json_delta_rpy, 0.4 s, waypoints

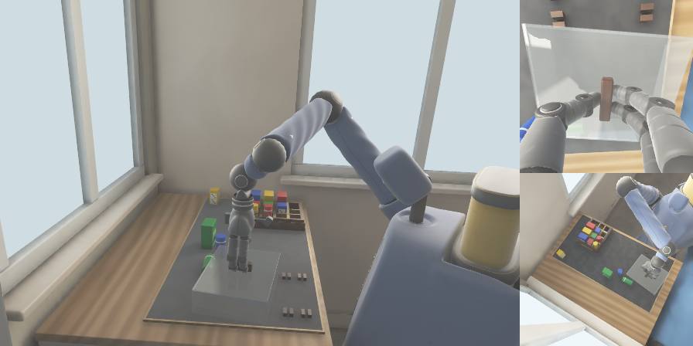R 437 325 106, 0 0 -100, -46 89 0, 12, tips 0 -18 176, 15 16 177, -15 16 178. Base. Camera -148 1041 672, 57 -77 -30, -79 -61 4

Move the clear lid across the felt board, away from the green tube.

{"arm": {"position": {"x": 0.5, "y": 0.9, "z": 4.7}, "grip": 0.00, "thumb": {"thumb_x": 0.0, "thumb_y": 22.4, "thumb_z": -10.9}, "index": {"index_x": 0.0, "index_y": -18.3, "index_z": -7.2}, "middle": {"middle_x": 0.0, "middle_y": -18.6, "middle_z": -7.7}}}
